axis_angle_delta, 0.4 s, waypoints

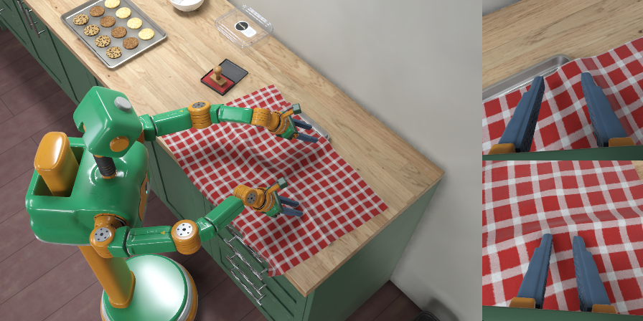R 587 35 926, 66 25 -71, 36 -93 0, 24. L 624 296 966, 70 28 -65, 36 -93 -1, 44. Camera 519 -808 2439, -6 55 -83, 100 8 -2

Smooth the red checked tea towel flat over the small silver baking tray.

right position: 0.0 -0.1 -0.2; rotation: -0.54 0.84 -0.06 0.2
left position: -2.2 3.5 -0.2; rotation: -0.17 0.38 0.91 7.7; gripper: 4.4
